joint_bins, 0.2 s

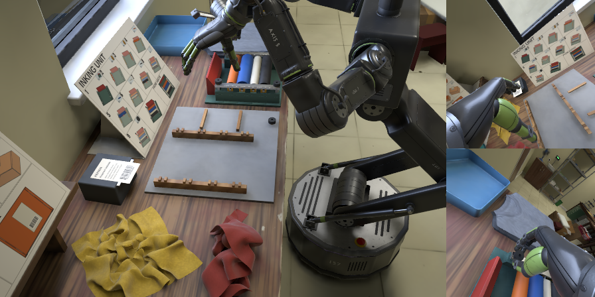R joints 101 -1 -102 57 79 -113 134, 565 -60 93, 2 0 -100, 14 -99 0, 16, tips 15 30 124, 24 59 125, 7 63 126, -10 42 56, -22 42 51. L joints 127 75 -77 97 83 -107 32, 402 446 329, 1 0 -100, -97 -25 -1, 96, tips 15 12 123, 21 -106 124, 4 -106 125, -13 -107 122, -28 -104 102. Torso joints 285. Base. Camera 53 1219 829, 29 -68 -67, -93 -36 -5

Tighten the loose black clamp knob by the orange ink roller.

129 128 126 129 130 130 128 4 128 125 129 128 129 128 128 130 129 128 128 128 128 128 128 128 128 128 128 128 128 128 255 128 128 128 128 128 128 128 128 128 128 128 128 128 128 128 128 128 128 128
